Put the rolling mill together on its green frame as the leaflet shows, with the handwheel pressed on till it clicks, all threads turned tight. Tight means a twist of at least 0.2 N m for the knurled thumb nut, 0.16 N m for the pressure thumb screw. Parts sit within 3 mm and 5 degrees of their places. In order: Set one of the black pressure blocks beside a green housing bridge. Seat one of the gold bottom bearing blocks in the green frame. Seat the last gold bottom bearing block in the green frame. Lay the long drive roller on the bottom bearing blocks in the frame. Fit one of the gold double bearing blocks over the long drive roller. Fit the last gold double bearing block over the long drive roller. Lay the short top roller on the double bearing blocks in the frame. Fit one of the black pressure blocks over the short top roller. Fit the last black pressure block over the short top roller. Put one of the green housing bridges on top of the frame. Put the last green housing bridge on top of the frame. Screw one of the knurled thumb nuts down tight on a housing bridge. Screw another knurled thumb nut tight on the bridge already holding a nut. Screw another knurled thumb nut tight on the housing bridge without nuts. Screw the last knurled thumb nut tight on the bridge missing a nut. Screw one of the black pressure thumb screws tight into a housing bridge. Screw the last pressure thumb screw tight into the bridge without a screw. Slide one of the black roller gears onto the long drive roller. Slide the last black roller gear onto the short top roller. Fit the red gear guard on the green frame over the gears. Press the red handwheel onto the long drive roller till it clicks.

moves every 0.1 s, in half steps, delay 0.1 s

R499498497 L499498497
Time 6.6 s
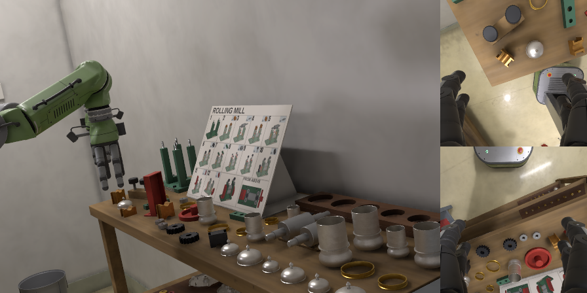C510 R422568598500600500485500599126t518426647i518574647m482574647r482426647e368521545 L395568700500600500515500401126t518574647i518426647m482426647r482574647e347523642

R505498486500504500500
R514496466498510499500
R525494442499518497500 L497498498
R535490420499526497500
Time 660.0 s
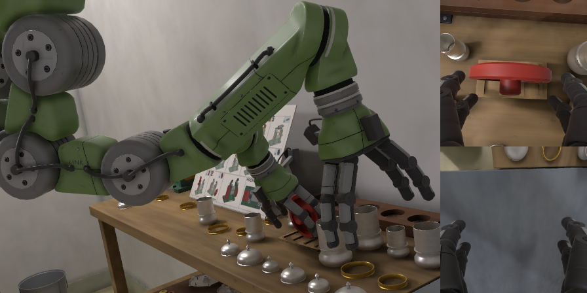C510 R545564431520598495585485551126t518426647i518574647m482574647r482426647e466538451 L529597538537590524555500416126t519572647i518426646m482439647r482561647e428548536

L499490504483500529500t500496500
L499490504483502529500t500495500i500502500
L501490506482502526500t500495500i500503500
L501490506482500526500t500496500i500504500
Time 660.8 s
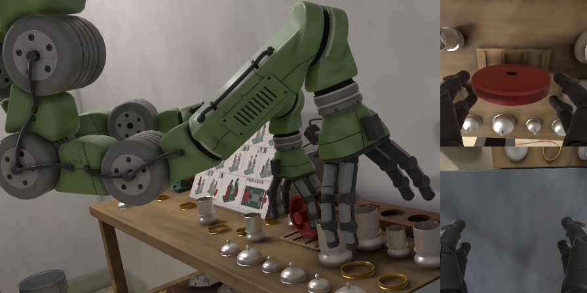C510 R545564431520598495585485551126t518426647i518574647m482574647r482426647e466538451 L529594539500600500553500415114t519562647i518433647m482438646r482562646e451530541

Li500504500
hold
hold
L496500502
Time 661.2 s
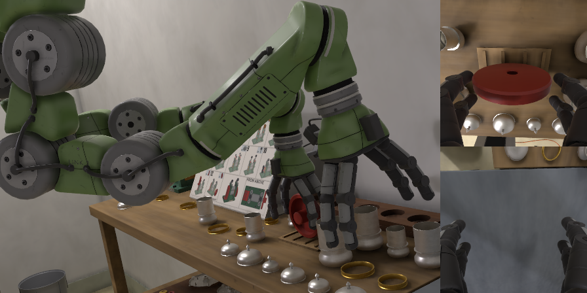C510 R545564430520598495585485551126t518426647i518574647m482574647r482426647e466538451 L529594538500600500553500415109t519562647i518437647m482438646r482562646e451530541

L495500504t500498500i500503500m500503500r500497500
L495498504t500496500i500505500m500506500r500495500
Lt500496500i500505500r500495500
Lt500497500i500505500m500506500r500494500
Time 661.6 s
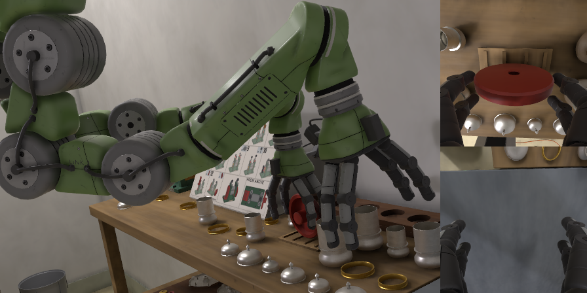C510 R545564431520598495585486551126t518426647i518574647m482574647r482426647e466538451 L528594539500600500553500415103t519559647i518441647m482442646r482559646e451530541

Lt500498500i500505500m500506500r500494500
Lt500498500i500505500m500506500r500494500
Lt500497500i500505500m500506500r500494500
Lt500496500i500501500m500506500r500494500
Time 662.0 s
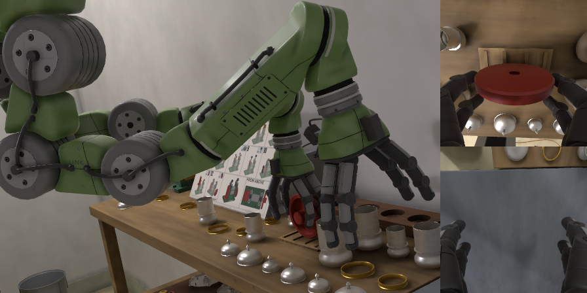C510 R545564431520598495585485551126t518426647i518574647m482574647r482426647e466538451 L528594539500600500553500415096t519557647i518445646m482449646r482552646e451530541

Lt500501500m500506500r500494500
Lm500506500r500494500
Li500501500m500506500r500494500
Lm500505500r500495500
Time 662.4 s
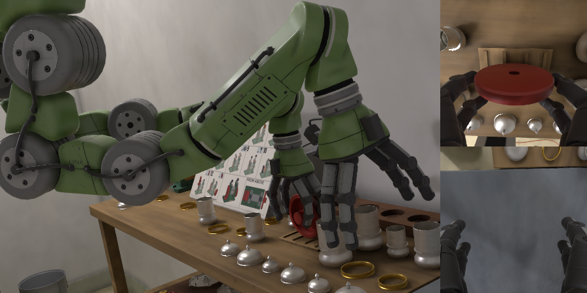C510 R545564430520598495585485551126t518426647i518574647m482574647r482426647e466538451 L528594539500600500553500415097t519557647i518444646m482456646r482545646e451530541

Lm500505500r500495500
Lm500505500r500495500
Lm500505500r500495500
Lm500505500r500495500
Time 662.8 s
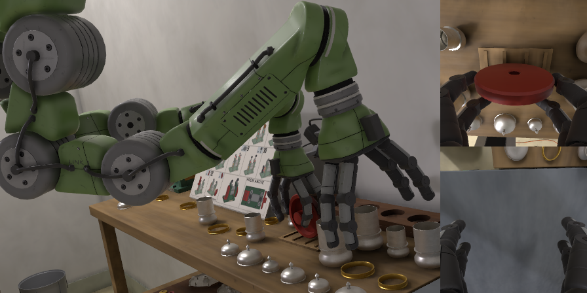C510 R545564431520598495585485551126t518426647i518574647m482574647r482426647e466538451 L528594539500600500553500415097t519558647i518444646m482462646r482539646e451530541

Lm500505500r500495500
Lm500505500r500495500
Lm500505500r500495500
Lm500505500r500495500
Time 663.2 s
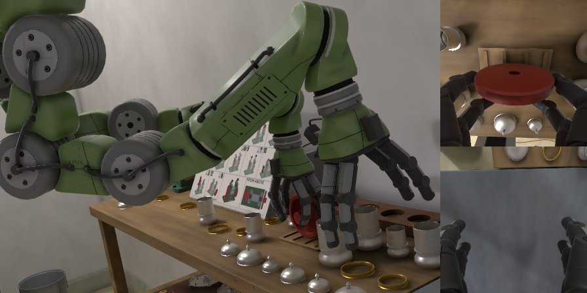C510 R545564431520598495585485551126t518426647i518574647m482574647r482426647e466538451 L528594539500600500553500415098t519558647i518444646m482467646r482533646e451530541

Lm500505500r500495500
Lm500505500r500495500
Lm500505500r500495500
Lm500505500r500495500
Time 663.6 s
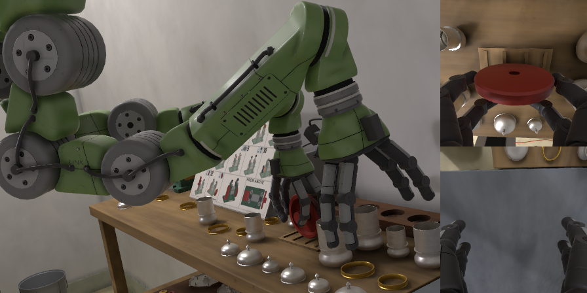C510 R545564431520598495585485551126t518426647i518574647m482574647r482426647e466538451 L528594539500600500553500415098t519558647i518444646m482473646r482527646e451530541

Lm500504500r500495500
Lm500504500r500495500
Lm500504500r500495500
Lm500504500r500496500
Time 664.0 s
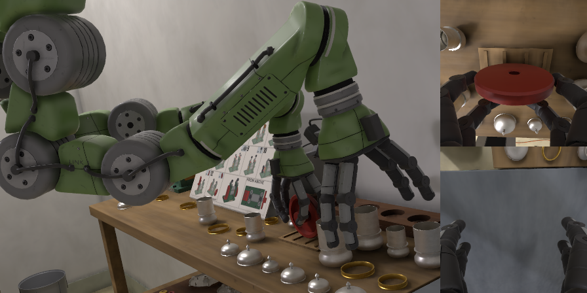C510 R545564431520598495585485551126t518426647i518574647m482574647r482426647e466538451 L528594539500600500553500415098t519558647i518444646m482478646r482521646e451530541

Lm500504500r500496500
Lm500504500r500496500
Lm500504500r500496500
Lm500504500r500495500
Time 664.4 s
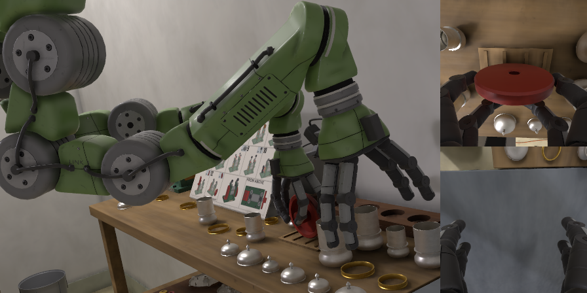C510 R545564431520598495585485551126t518426647i518574647m482574647r482426647e466538451 L528594539500600500553500415098t519558647i518444646m482483646r482517646e451530541

Lm500504500r500495500
Lm500504500r500495500
Lm500504500r500495500
Lm500505500r500495500
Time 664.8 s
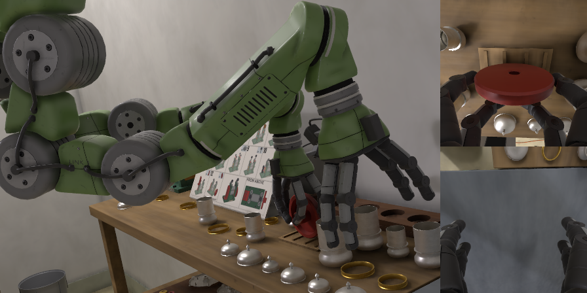C510 R545564431520598495585485551126t518426647i518574647m482574647r482426647e466538451 L528594539500600500553500415098t519558647i518444646m482487646r482511646e451530541

Lm500505500r500495500
Lm500505500r500495500
Lm500505500
Lt500485500i500513501m500509496r500491496
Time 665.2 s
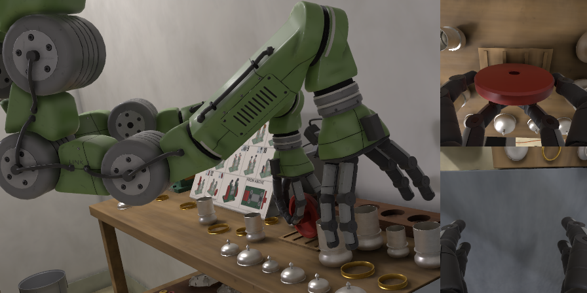C510 R545564431520598495585485551126t518426647i518574647m482574647r482426647e466538451 L528594539500600500553500415098t519558647i518444646m482492647r482506647e451530541

Lt500469498i500536497m500527483r500473482
Lt500456493i500556488m500540468r500459467
Lt500455491i500562483m500542464r500457463
Lt500457491i500563483
hold
L497490501i500561484
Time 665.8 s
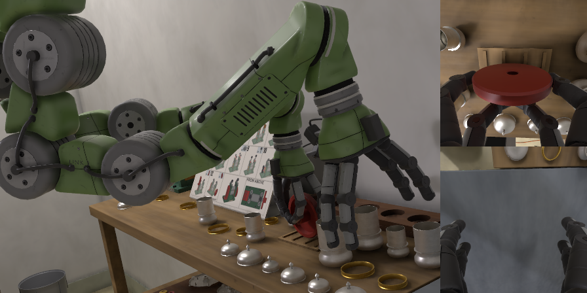C510 R545564430520598495585485551126t518426647i518574647m482574647r482426647e466538451 L528594539500600500553500415090t519551646i518445646m482495645r482504645e451530541

L497478501
L497466501
L497458501
L497454501
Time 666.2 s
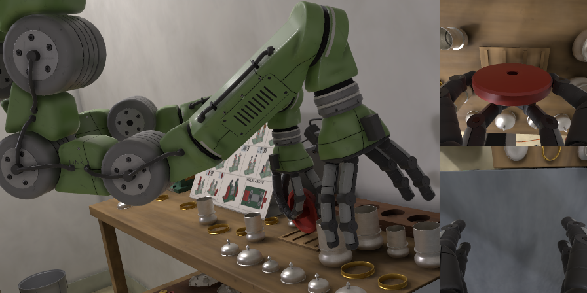C510 R545564431520598495585486551126t518426647i518574647m482574647r482426647e466538451 L528591539500600500553500415090t519551646i518445646m482495645r482504645e451528541

L497456501
L497474501
L497490501
hold
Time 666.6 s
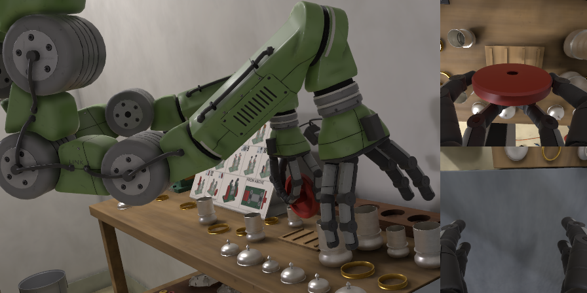C510 R545564430520598495585485551126t518426647i518574647m482574647r482426647e466538451 L528583539500600500553500415090t519551646i518445646m482495645r482504645e451524541

hold
L495480504
L492462512498496499500
L483456529496492495500
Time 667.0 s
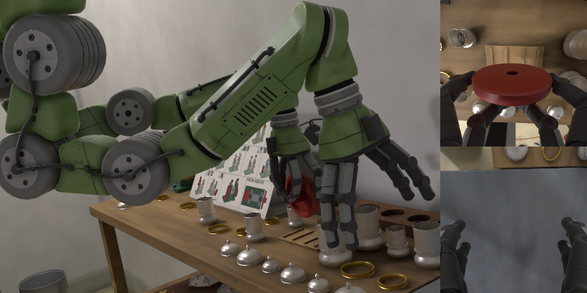C510 R545564431520598495585486551126t518426647i518574647m482574647r482426647e466538451 L528582539500600500553500415090t519551646i518445646m482495645r482504645e451524541

L470462547495488494500
L460474570490482493500
L452488588488476492500
L446496597487474491500
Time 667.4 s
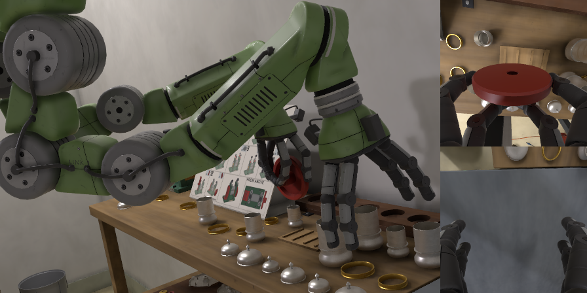C510 R545564430520598495585485551126t518426647i518574647m482574647r482426647e466538451 L523574548504600496561494421090t519551646i518445646m482495645r482504645e444522546

L446498597488474489500
L446498597488472489500
L447498595489472488500
L447498595491472489500
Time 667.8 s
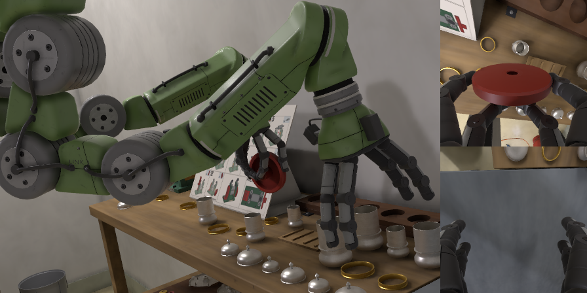C510 R545564431520598495585486551126t518426647i518574647m482574647r482426647e466538451 L513574569514598488574481435090t519551646i518445646m482495645r482504645e431525555

L446500594491474489500
L446500597492474487500
L447500595495472487500
L446498594496472485500
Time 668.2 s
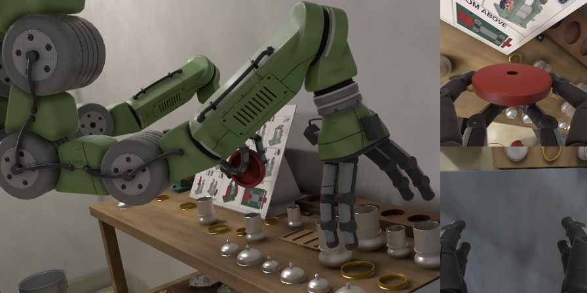C510 R545564431520598495585485551126t518426647i518574647m482574647r482426647e466538451 L502574590526595484583469453090t519551646i518445646m482495645r482504645e421529560

L447498592496472485500
L447500592496472485500
L447498592496472485500
L447500592497472486500
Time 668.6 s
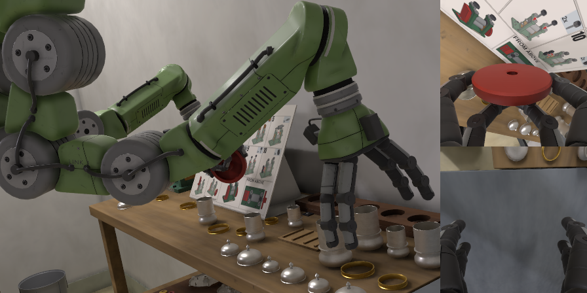C510 R545564431520598495585485551126t518426647i518574647m482574647r482426647e466538451 L492574610540591487587458473090t519551646i518445646m482495645r482504645e413532564

L447500592498470484500
L447500592500470483500
L448498590501470484500
L448498590503470485500
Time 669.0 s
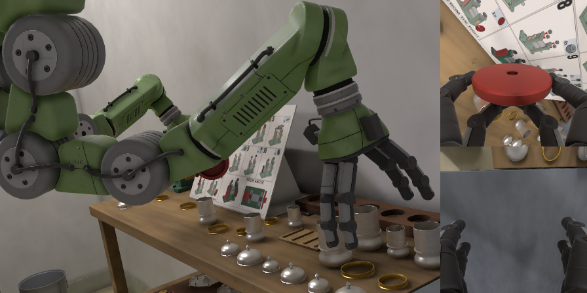C510 R545564431520598495585485551126t518426647i518574647m482574647r482426647e466538451 L481574631553585495585447493090t519551646i518445646m482495645r482504645e408534569

L448498590503470485500
L448500590503470485500
L451500590505470486500
L451498590505468486500
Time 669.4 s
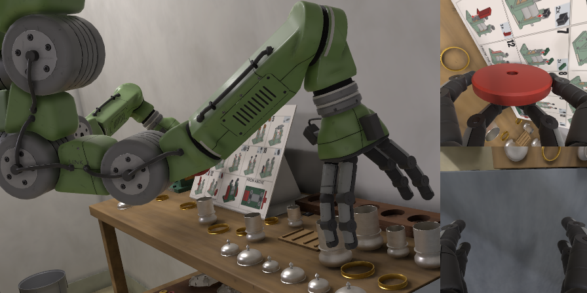C510 R545564431520598495585485551126t518426647i518574647m482574647r482426647e466538451 L470574651562578508578438511090t519551646i518445646m482495645r482504645e404535575

L451498590506468485500
L451498590507468486500
L450500587507468486500
L458504576506472487500
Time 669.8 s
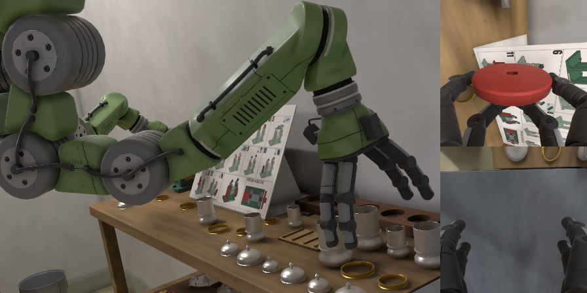C510 R545564431520598495585485551126t518426647i518574647m482574647r482426647e466538451 L460574672566571525566430525090t519551646i518444646m482495645r482504645e401536581

L467510560507478490500
L482516536506486495500
L499526519
L520534514
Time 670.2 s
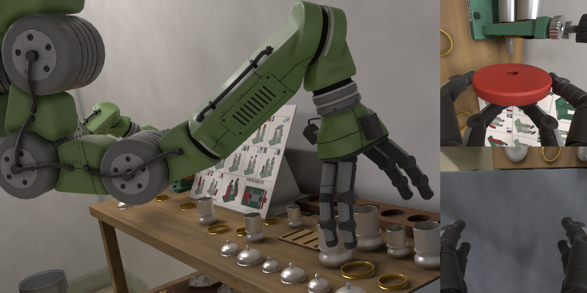C510 R545564431520598495585485551126t518426647i518574647m482574647r482426647e466538451 L453576686566565537556424533090t519551646i518444646m482495645r482504645e399538586

L532538517
L537538520
L540536523501498498500
L538534519
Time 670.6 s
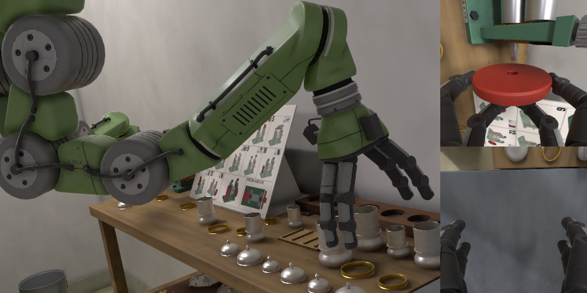C510 R545564431520598495585485551126t518426647i518574647m482574647r482426647e466538451 L458585690566565538556424533090t519551646i518444646m482495645r482504645e402539590

L533530515
L527522514
L521516512
L512506503
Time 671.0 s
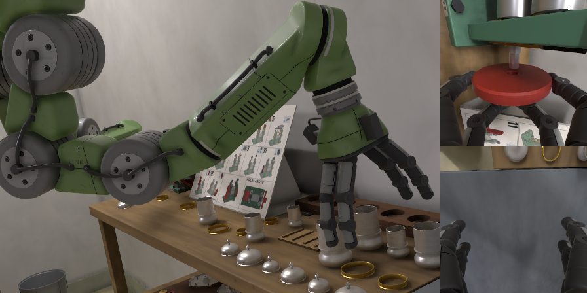C510 R545564431520598494585485551126t518426647i518574647m482574647r482426647e466538451 L465592694566564538555423533090t519551646i518444646m482495645r482504645e405539596

L504500498
Le501532498
hold
hold
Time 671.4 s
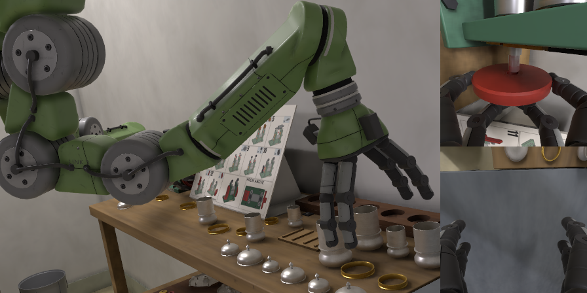C510 R545564431520598494585485551126t518426647i518574647m482574647r482426647e466538451 L467593695566564539555423533090t519551646i518444646m482495645r482504645e406539597

hold
L499496497
L501496496
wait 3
L498496499
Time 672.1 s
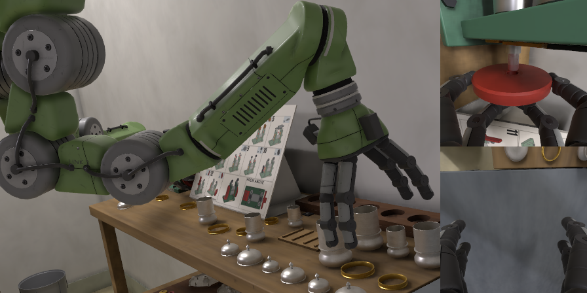C510 R545564431520598494585485551126t518426647i518574647m482574647r482426647e466538451 L467593695566564539555423533090t519551646i518444646m482495645r482504645e406539597

L500494500
hold
L499496497
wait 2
L496496502
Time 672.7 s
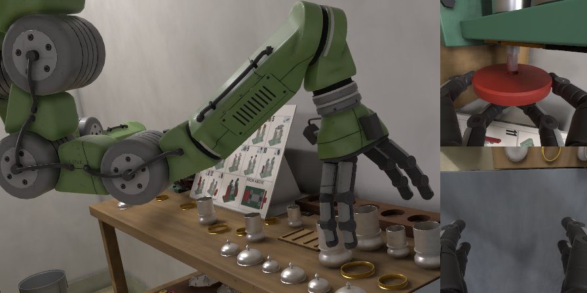C510 R545564431520598494585485551126t518426647i518574647m482574647r482426647e466538451 L468593695566564539555423533090t519551646i518444646m482495645r482504645e406539597

L493496507502500501500
L492496509
L491498506
hold
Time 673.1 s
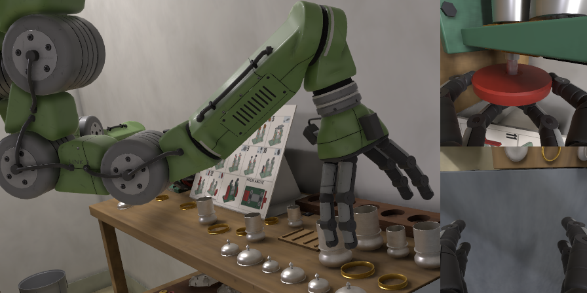C510 R545564431520598494585485551126t518426647i518574647m482574647r482426647e466538451 L466593697566564539556423532090t519551646i518444646m482495645r482504645e406538598

hold
hold
L495496504
L492496509
L491496513
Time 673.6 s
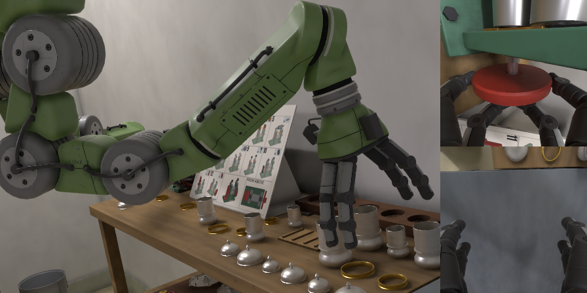C510 R545564431520598494585485551126t518426647i518574647m482574647r482426647e466538451 L466593698566564539556423532090t519551646i518444646m482495645r482504645e406538599

L489496512
L489496512
L490496510e498498513
L488494514
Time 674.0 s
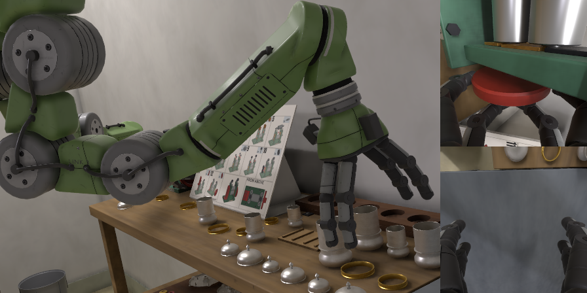C510 R545564431520598494585485551126t518426647i518574647m482574647r482426647e466538451 L464593700566564539555423533090t518551646i518444646m482495645r482504645e406536602

L488494518
L484494523
L482494526t501457491
hold
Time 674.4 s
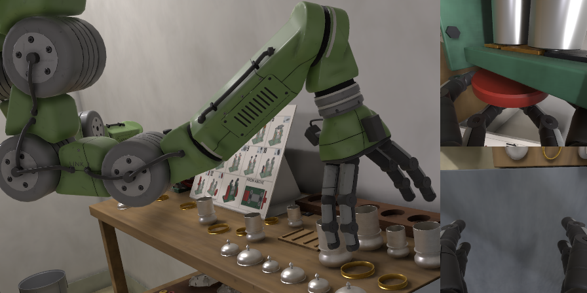C510 R545564430520598495585485551126t518426647i518574647m482574647r482426647e466538451 L464593701566565538556424533090t518550646i518444646m482495645r482504645e406536605

hold
Re500498500 L490496515e499508502
L494496508e500512493
L497496501e501508488
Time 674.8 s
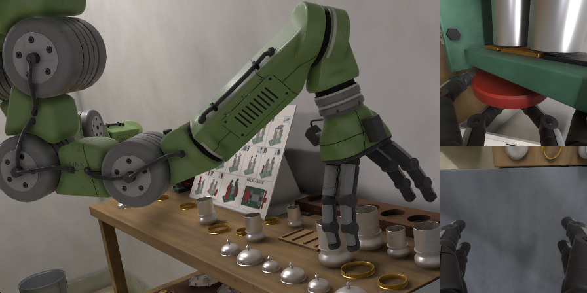C510 R545564430520598495585485551126t518426647i518574647m482574647r482426647e466538451 L464593701566565538556424533090t517550646i518444646m482495645r482504645e406536605

L501496496e501508488
L502496489500498500500e502510487
L503496485
L503496485
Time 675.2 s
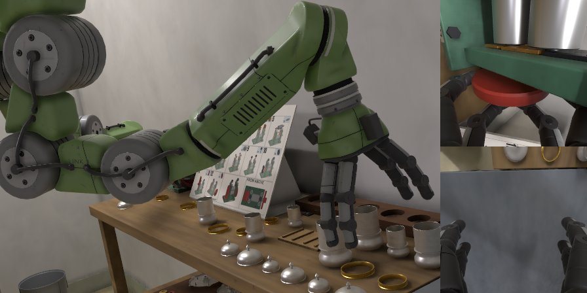C510 R545564431520598494585486551126t518426647i518574647m482574647r482426647e466538452 L464593701566565539556424533090t518550646i518444646m482495645r482504645e406538602

L502496487
hold
hold
L500496493t499467495i500549492m500534476r500466475
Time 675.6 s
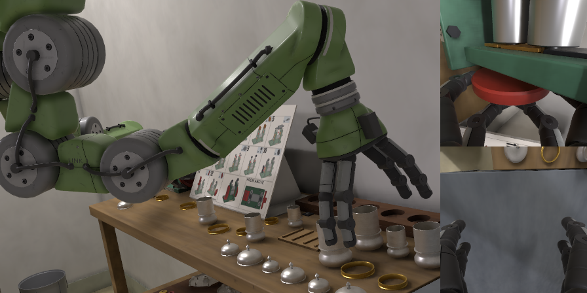C510 R545564432520598494585486551126t518426647i518574647m482574647r482426647e466538452 L464593701565565539556424532090t519550646i518444646m482495645r482504645e406539601

L497496498t500489500i500517501m500513494r500487494
L497496498t500501500i500500501m500500501r500500501
Lt500502500i500499500m500499500r500501500
Lt500502500m500499499r500501499
